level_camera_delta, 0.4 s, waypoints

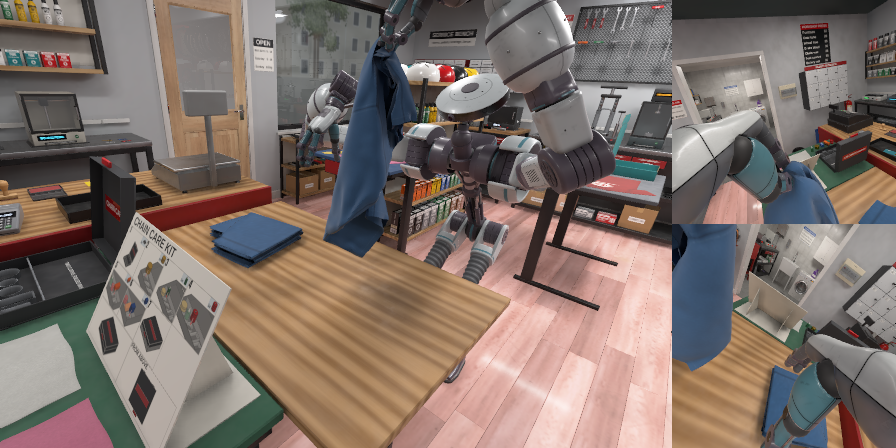R -35 249 1127, 0 100 0, -70 0 -72, 119, tips 21 -14 152, 30 130 154, 6 130 155. L 107 -78 818, -51 85 12, 72 34 61, 0, tips 21 -41 153, 29 -61 154, 6 -58 153. Base. Camera 572, 2 39 92, 100 -5 0

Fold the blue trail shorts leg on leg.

R500500500 L504498502498509500500t504471490i500520491m501507496 B500500500
